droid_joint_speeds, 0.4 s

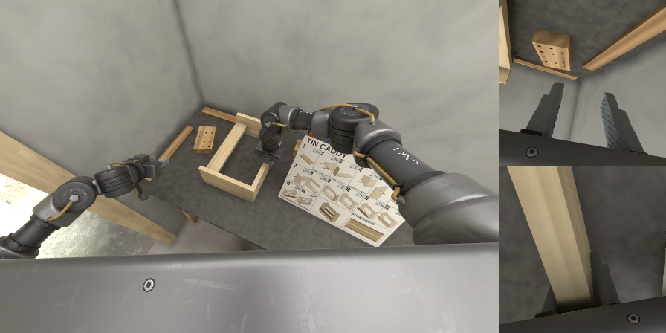R joints 70 5 -103 57 -66 -12 -11, 571 -99 55, 5 -2 -100, -44 -90 0, 18. L joints 6 52 -24 122 -29 -50 72, 514 327 188, 75 -13 -64, 17 98 0, 42. Torso joints 864. Base. Camera 120 -2 765, 53 -2 -85, -3 -100 0

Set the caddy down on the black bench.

[0.00, -0.07, -0.03, -0.11, -0.05, 0.02, -0.02, 0.62, 0.00, 0.00, 0.00, -0.01, 0.00, 0.01, 0.00, 0.62, 0.000, 0.000, 0.000, 0.000]
